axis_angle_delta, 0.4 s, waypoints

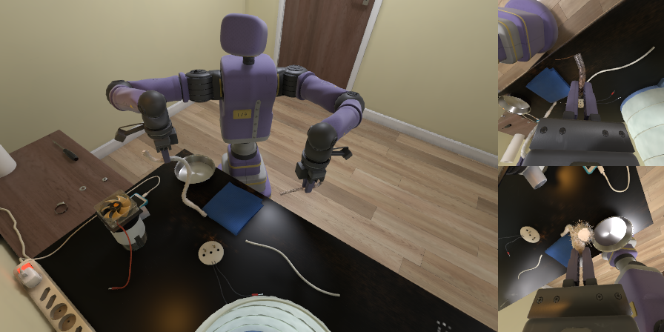R 295 -274 222, 0 -1 -100, -98 -21 1, 5. L 436 112 200, 0 0 -100, 100 9 0, 8. Camera 870 -138 758, -68 13 -72, 15 99 3

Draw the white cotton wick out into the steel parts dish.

right position: 0.0 0.1 3.0; rotation: 0.95 0.29 0.15 0.5; gripper: 0.0
left position: 0.0 0.0 3.0; rotation: -0.29 0.95 -0.08 0.5; gripper: 0.0
